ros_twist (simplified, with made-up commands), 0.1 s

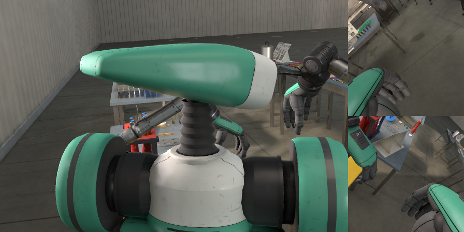R 396 -207 491, 1 0 -100, 97 24 0, 38, tips 15 20 125, 21 73 126, 4 73 126, -12 74 122, -28 76 109. L 447 -37 372, 0 0 -100, -30 95 0, 38, tips 15 -20 124, 21 -73 125, 4 -73 125, -13 -74 122, -28 -76 110. Base. Camera -549 -93 799, 94 21 -28, 21 -98 -5

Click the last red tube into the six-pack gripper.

right_twist: {linear: {x: 0.000, y: 0.000, z: 0.000}, angular: {x: 0.00, y: 0.00, z: 0.00}}
right_gripper: {position: 0.038}
right_thumb: {thumb_x: 0.000, thumb_y: 0.000, thumb_z: 0.000}
right_index: {index_x: 0.000, index_y: 0.000, index_z: 0.000}
right_middle: {middle_x: 0.000, middle_y: 0.000, middle_z: 0.000}
right_ring: {ring_x: 0.000, ring_y: 0.000, ring_z: 0.000}
right_little: {little_x: 0.000, little_y: 0.000, little_z: 0.000}
left_twist: {linear: {x: 0.000, y: 0.000, z: 0.000}, angular: {x: 0.00, y: 0.00, z: 0.00}}
left_gripper: {position: 0.038}
left_thumb: {thumb_x: 0.000, thumb_y: 0.000, thumb_z: 0.000}
left_index: {index_x: 0.000, index_y: 0.000, index_z: 0.000}
left_middle: {middle_x: 0.000, middle_y: 0.000, middle_z: 0.000}
left_ring: {ring_x: 0.000, ring_y: 0.000, ring_z: 0.000}
left_little: {little_x: 0.000, little_y: 0.000, little_z: 0.000}
cmd_vel: {linear: {x: 0.087, y: -0.269}, angular: {z: 0.27}}
